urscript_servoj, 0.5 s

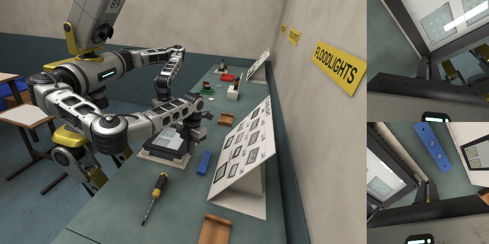R joints 80 20 -83 83 -100 93 -2, 485 -63 87, 0 0 -100, 90 -44 0, 8. L joints 97 47 -110 135 -98 76 44, 294 149 72, 1 0 -100, -70 -71 0, 8. Torso joints 379. Base. Camera 613 -647 566, -23 83 -50, 96 28 4
servoj([1.4001, 0.3576, -1.4473, 1.4552, -1.7416, 1.6156, -0.0356]) # right
rq_move(237) # right
servoj([1.6915, 0.8202, -1.9199, 2.3638, -1.7062, 1.3299, 0.7649]) # left
rq_move(237) # left
set_torso([0.379])
set_base([0.000, 0.000, 0.0000])

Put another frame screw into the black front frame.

servoj([1.4126, 0.3939, -1.4530, 1.6106, -1.7130, 1.6311, -0.2736]) # right
rq_move(254) # right
servoj([1.6920, 0.8198, -1.9194, 2.3664, -1.7034, 1.3302, 0.7657]) # left
rq_move(255) # left
